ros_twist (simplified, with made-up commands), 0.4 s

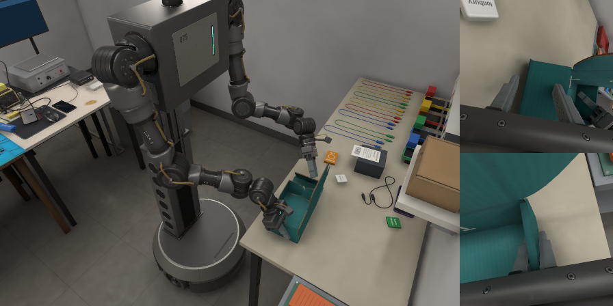R 551 -96 27, 56 2 -83, 4 -100 1, 10. L 529 196 69, 53 -51 -68, 3 -79 62, 54. Base. Camera 730 -712 997, -42 61 -68, 84 55 -2

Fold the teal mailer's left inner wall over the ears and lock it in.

right_twist: {linear: {x: 0.000, y: 0.000, z: 0.000}, angular: {x: 0.00, y: 0.00, z: 0.00}}
right_gripper: {position: 0.009}
left_twist: {linear: {x: 0.021, y: -0.083, z: -0.003}, angular: {x: -0.16, y: -0.08, z: 0.08}}
left_gripper: {position: 0.054}
cmd_vel: {linear: {x: 0.000, y: 0.000}, angular: {z: 0.000}}
